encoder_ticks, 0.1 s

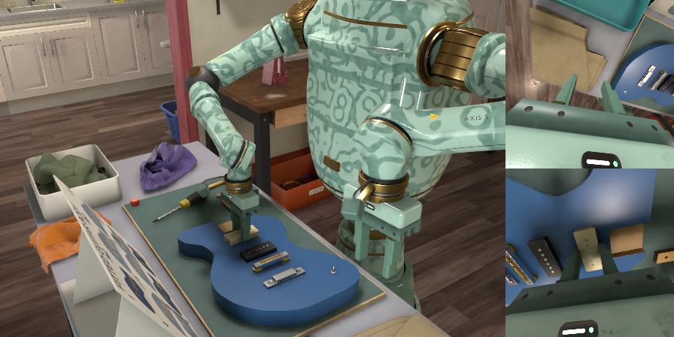R joints 68 26 -103 104 -146 88 -121, 353 -85 68, 0 0 -100, 0 -100 0, 33. L joints 115 78 -121 124 117 -95 80, 354 361 264, 0 0 -100, 9 -100 0, 46. Torso joints 407. Base. Camera 818 800 733, -44 -78 -44, -86 51 -3
2816,2347,879,3234,385,3046,677,33,3359,2936,677,3464,3374,966,2953,46,407,0,0,2048

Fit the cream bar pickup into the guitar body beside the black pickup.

2815,2348,879,3231,386,3043,675,45,3359,2935,677,3464,3374,966,2953,46,407,0,0,2048
